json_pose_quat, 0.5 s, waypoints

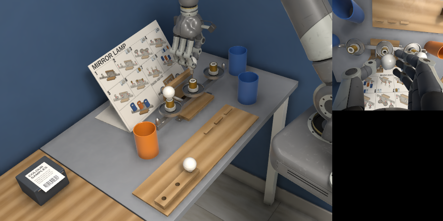R 640 -22 237, -1 3 -100, -19 98 4, 39, tips 0 -30 176, 30 27 177, 0 32 178, -30 27 177. Base. Camera -240 796 948, 62 -48 -62, -66 -74 -9
{"arm": {"position": [0.640, -0.022, 0.237], "rotation": [0.004, 0.093, -0.995, -0.018], "gripper": 0.039, "thumb": [0.000, -0.030, 0.176], "index": [0.030, 0.027, 0.177], "middle": [0.000, 0.032, 0.178], "ring": [-0.030, 0.027, 0.177]}, "base": [0.000, 0.000, 0.000]}

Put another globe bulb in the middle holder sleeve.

{"arm": {"position": [0.646, -0.030, 0.203], "rotation": [0.001, 0.132, -0.991, -0.018], "gripper": 0.024, "thumb": [0.000, -0.027, 0.175], "middle": [0.000, 0.025, 0.177]}, "base": [-0.001, 0.000, 0.000]}
